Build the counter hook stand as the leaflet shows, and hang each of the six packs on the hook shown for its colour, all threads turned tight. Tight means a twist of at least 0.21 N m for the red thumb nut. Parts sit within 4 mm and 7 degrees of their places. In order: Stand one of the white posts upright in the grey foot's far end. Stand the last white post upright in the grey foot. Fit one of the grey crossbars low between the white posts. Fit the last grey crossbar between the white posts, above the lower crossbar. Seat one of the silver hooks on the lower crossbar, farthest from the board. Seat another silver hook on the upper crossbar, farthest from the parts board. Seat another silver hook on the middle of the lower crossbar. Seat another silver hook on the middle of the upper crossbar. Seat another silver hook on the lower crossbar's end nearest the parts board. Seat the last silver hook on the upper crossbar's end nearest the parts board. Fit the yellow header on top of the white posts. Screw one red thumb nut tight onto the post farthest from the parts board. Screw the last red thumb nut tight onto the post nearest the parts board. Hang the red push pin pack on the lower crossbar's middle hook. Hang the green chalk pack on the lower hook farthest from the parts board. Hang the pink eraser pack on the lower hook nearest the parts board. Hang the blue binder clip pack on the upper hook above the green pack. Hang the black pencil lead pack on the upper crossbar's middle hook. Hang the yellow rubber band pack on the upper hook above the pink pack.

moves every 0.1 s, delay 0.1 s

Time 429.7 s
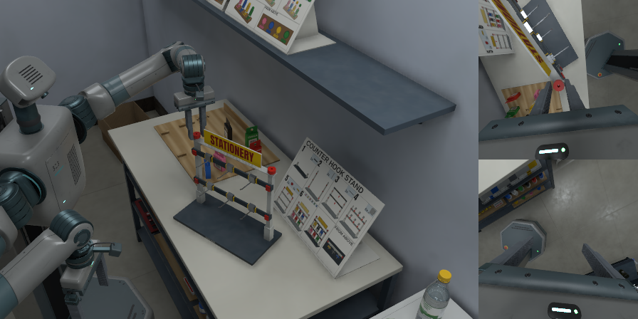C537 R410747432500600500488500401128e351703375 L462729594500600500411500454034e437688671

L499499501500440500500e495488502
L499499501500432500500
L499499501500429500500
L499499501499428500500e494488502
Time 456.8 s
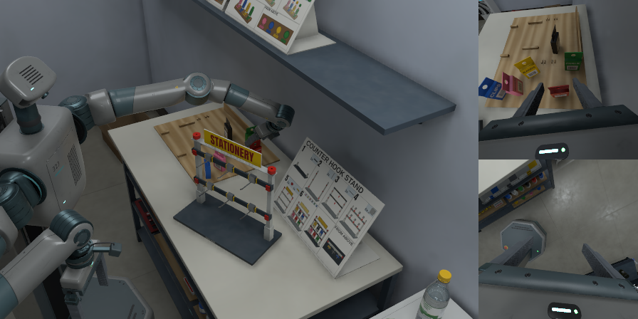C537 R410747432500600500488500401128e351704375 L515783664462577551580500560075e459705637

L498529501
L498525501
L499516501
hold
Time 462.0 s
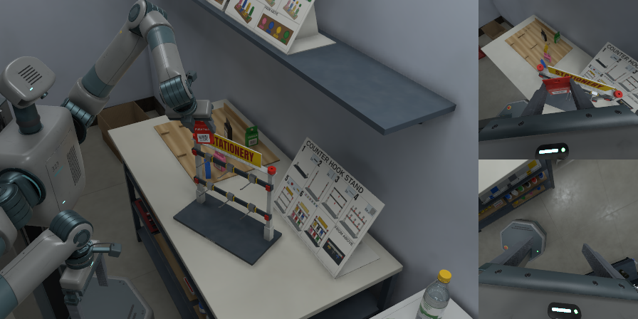C537 R410747431500600500488500401128e352703375 L471704563521580555597489479055e428628606

L483547453501510501500
L486553458502511501500
L490558465502511501500
L494562472502510501500
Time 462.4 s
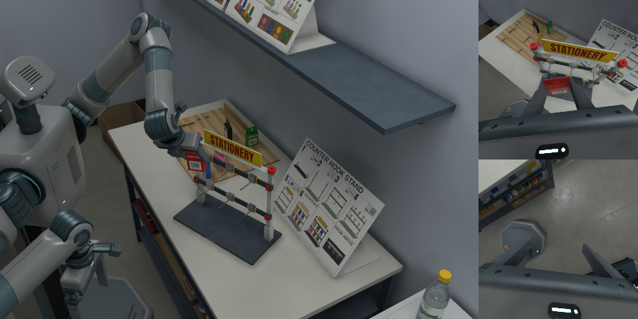C537 R410747432500600500488500401128e352703375 L466720547527579555594491467055e432632590

L498566479501510502500e527539469
L502568485501510502500
L506569492502510502500
L509569498502510502500
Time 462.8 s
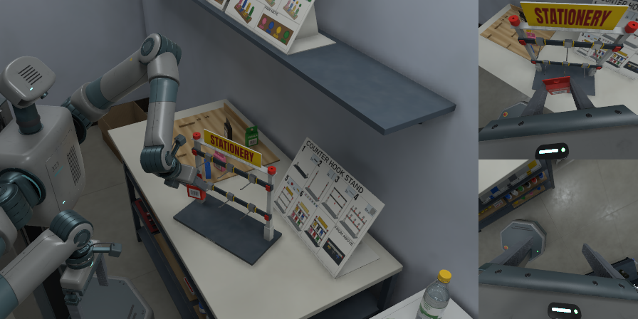C537 R410747432500600500488500401128e352703375 L465742540532578553590493457055e440644578

L513569504502510502500
L516567510502510501500e522542490
L519565516502510501500e520541494
L520562520502510501500e520541500
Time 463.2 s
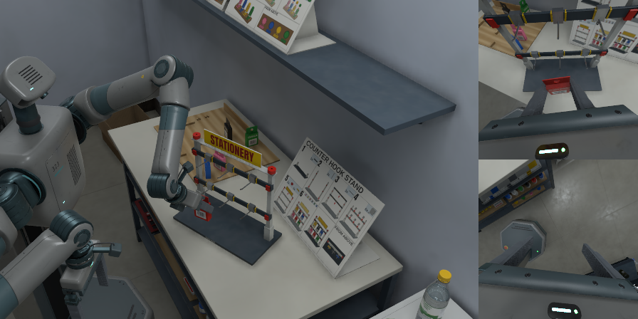C537 R410747432500600500488500401128e352703375 L470765541536577552585497447055e449658573

L521557523502508502500e525547513
L521550524501506501500e525548520
L518538522e522544524
L513526518e517537523
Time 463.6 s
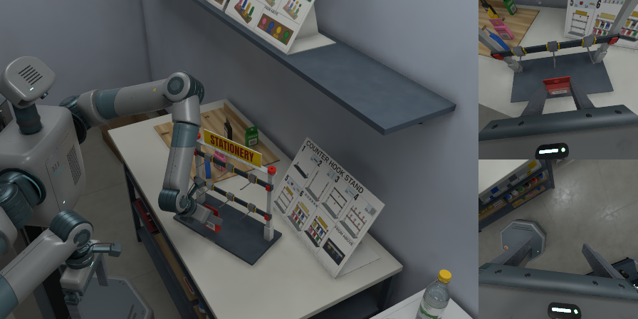C537 R410747432500600500488500401128e352703375 L478784548539577551580500440055e456673575

L507514511e511525517
hold
hold
hold
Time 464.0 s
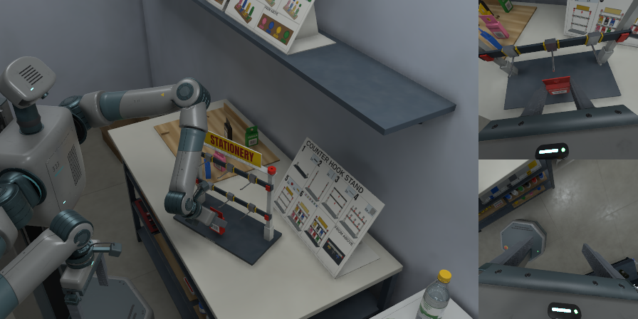C537 R410747432500600500488500401128e352704375 L480789552540577551579499439055e460682582

hold
L499496503
L499492504501501500500
L500489505
L500489506
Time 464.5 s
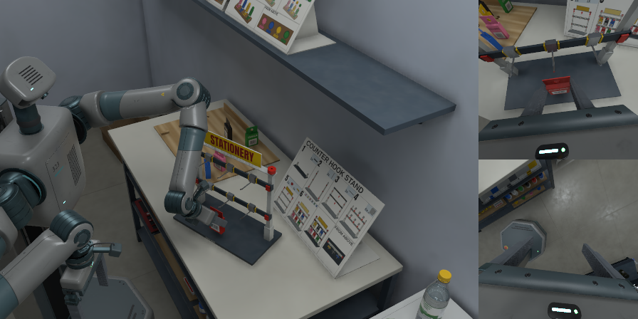C537 R410747432500600500488500401128e352704375 L480788552540577551579499439055e460681583

L503492509
L506495512
L509499514
L510501514
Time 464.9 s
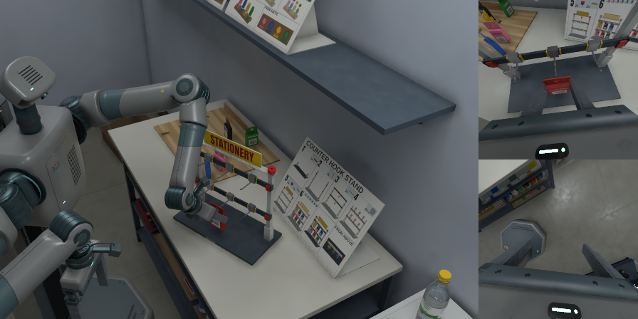C537 R410747432500600500488500401128e352704375 L481786554540576551579500438055e460679585

L510503514
L509503514e505511515
L508502513e506514518
L507501511e505513516
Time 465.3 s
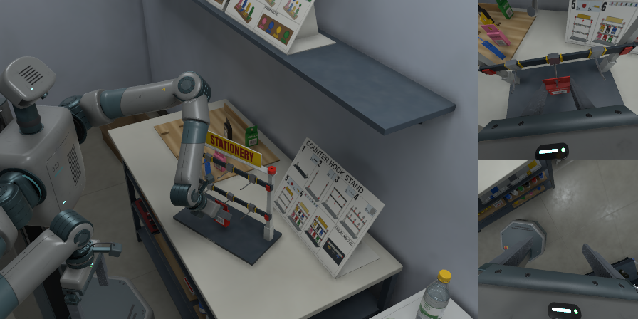C537 R410747432500600500488500401128e352703375 L485786559540576551579500438055e461680589

Le503509510
L503500504
hold
L500500502
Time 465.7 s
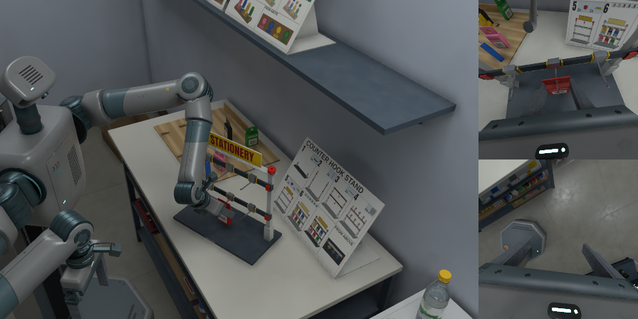C537 R410747432500600500488500401128e352704375 L487787561540576551579500438055e462683594

hold
L499500502
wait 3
L500500502
L501501503
hold
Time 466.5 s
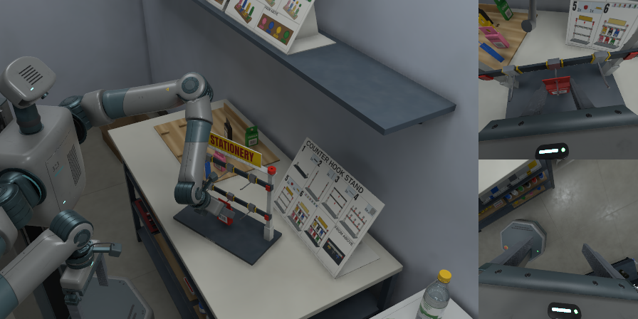C537 R410747432500600500488500401128e352704375 L487787562540576551579500438055e462684595

L500501502500500500519
hold
hold
hold
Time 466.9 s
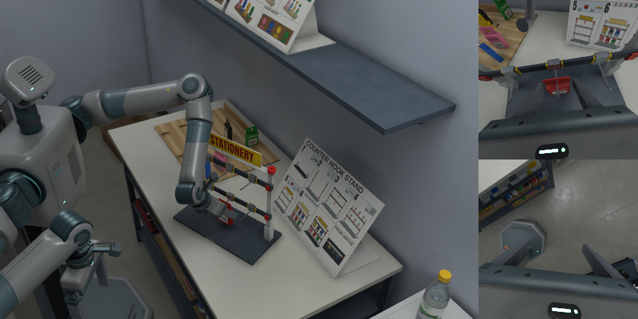C537 R410747432500600500488500401128e352704375 L487788562540576551579500438074e462684595

L498500500
L494500494
L487498486
L477493474
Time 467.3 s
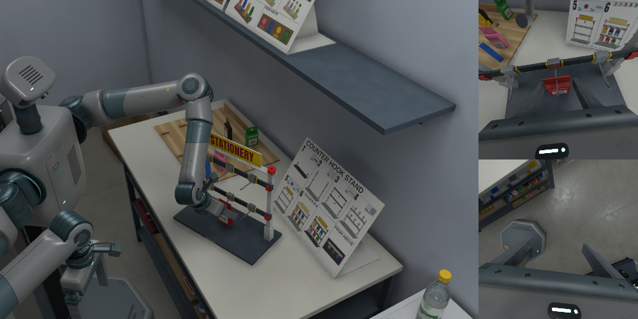C537 R410747432500600500488500401128e352704375 L487788562540576551579500438074e462684594

L469485467
L466469468500497500500
L468453476500494501500
L473441487499491501500
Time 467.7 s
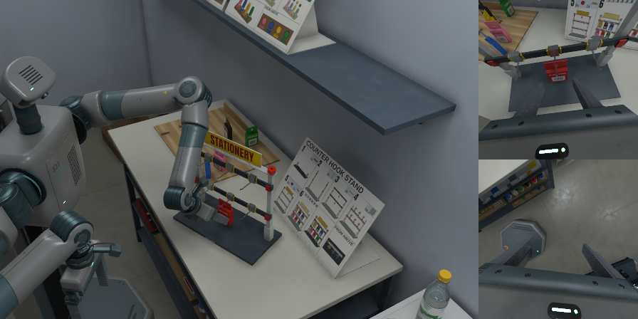C537 R410747431500600500488500401128e352704375 L477782551539576552580500439074e460680584

L478435496499490502500
L483432504499489502500
L487430508500488502500e484457515
L490430512500488502500e478450513
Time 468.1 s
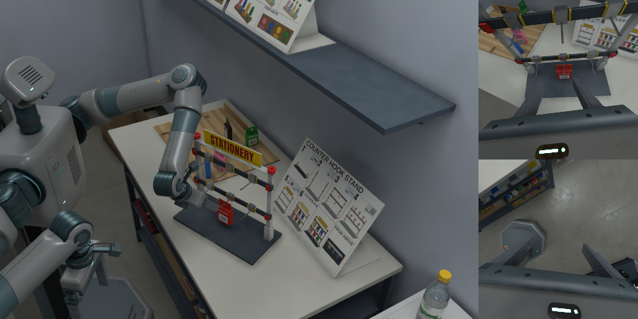C537 R410747432500600500488500401128e352703375 L470761549532578554586501449074e456666588

L493430515500488502500e473446513
L495430519501489501500e472448515
L498431522501489501500e468449514
L501433526501489501500e470456518
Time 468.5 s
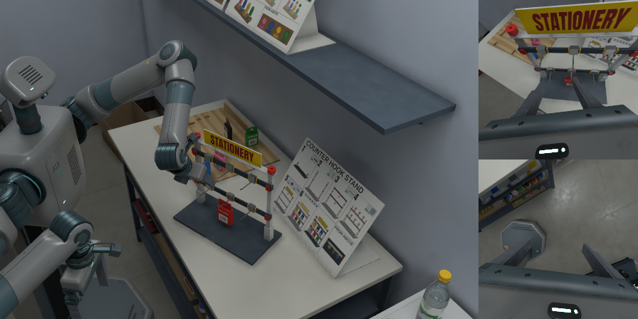C537 R410747432500600500488500401128e352703375 L468738554523578558592502460074e446648593

L505436529501488501500e470460519
L509440535501488501500e475469523
L514446542501488501500e481478527
L518457550502489501500e489489532
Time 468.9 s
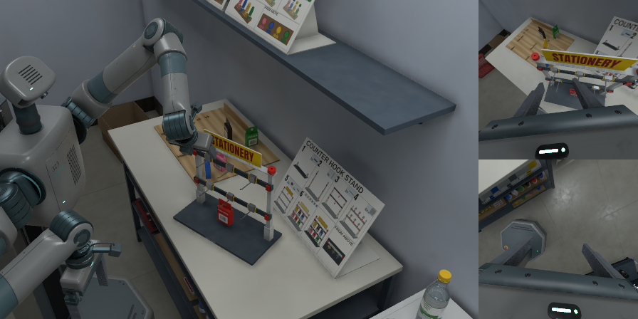C537 R410747432500600500488500401128e352703375 L470720562515578561596504471074e439638599

L522470557502489501500e496498535
L525486562503489500500e502506536
L526499564503489500500e506511535
L525511564503489500500e509516533
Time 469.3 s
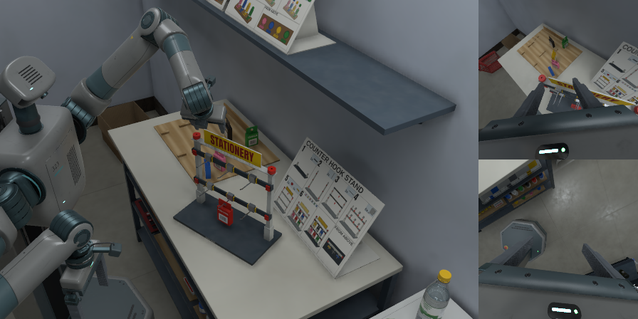C537 R410747432500600500488500401128e352703375 L478708582505577564599505486074e437637614

L524518563503489500500e510519531
L523524562503490500500e511522529
L522527562504490500500
L521528561504490500500
